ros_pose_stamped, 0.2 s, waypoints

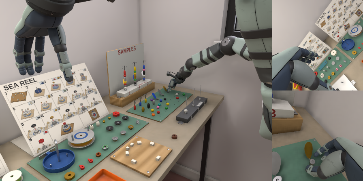R 687 -441 803, 37 21 -90, 51 -86 1, 15, tips 13 20 104, 13 59 106, 5 36 62, -8 34 55. L 435 503 1198, -1 0 -100, -100 0 1, 81, tips 13 10 103, 18 -89 104, 3 -89 105, -11 -90 102. Base. Camera 107 697 1294, 56 -75 -36, -81 -59 -3
right_pose: {position: {x: 0.6865, y: -0.4412, z: 0.8025}, orientation: {x: -0.941, y: -0.259, z: -0.212, w: 0.055}}
right_gripper: {position: 0.0148}
right_thumb: {thumb_x: 0.0128, thumb_y: 0.0202, thumb_z: 0.1043}
right_index: {index_x: 0.0131, index_y: 0.0589, index_z: 0.1059}
right_middle: {middle_x: 0.0051, middle_y: 0.0363, middle_z: 0.0623}
right_ring: {ring_x: -0.0084, ring_y: 0.0338, ring_z: 0.0551}
left_pose: {position: {x: 0.4349, y: 0.5032, z: 1.1982}, orientation: {x: 0.707, y: -0.707, z: -0.003, w: 0.002}}
left_gripper: {position: 0.0806}
left_thumb: {thumb_x: 0.0126, thumb_y: 0.0103, thumb_z: 0.1033}
left_index: {index_x: 0.0177, index_y: -0.0890, index_z: 0.1043}
left_middle: {middle_x: 0.0033, middle_y: -0.0895, middle_z: 0.1053}
left_ring: {ring_x: -0.0105, ring_y: -0.0901, ring_z: 0.1021}
base: {forward: 0.0000, left: 0.0000, turn_left: 0.000}

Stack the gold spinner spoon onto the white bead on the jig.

right_pose: {position: {x: 0.6854, y: -0.4396, z: 0.8105}, orientation: {x: -0.941, y: -0.258, z: -0.210, w: 0.057}}
right_gripper: {position: 0.0151}
right_thumb: {thumb_x: 0.0127, thumb_y: 0.0197, thumb_z: 0.1044}
right_index: {index_x: 0.0130, index_y: 0.0588, index_z: 0.1058}
right_middle: {middle_x: 0.0047, middle_y: 0.0362, middle_z: 0.0620}
right_ring: {ring_x: -0.0084, ring_y: 0.0336, ring_z: 0.0545}
left_pose: {position: {x: 0.4346, y: 0.5042, z: 1.1977}, orientation: {x: 0.707, y: -0.707, z: 0.000, w: 0.001}}
base: {forward: 0.0005, left: -0.0001, turn_left: 0.001}
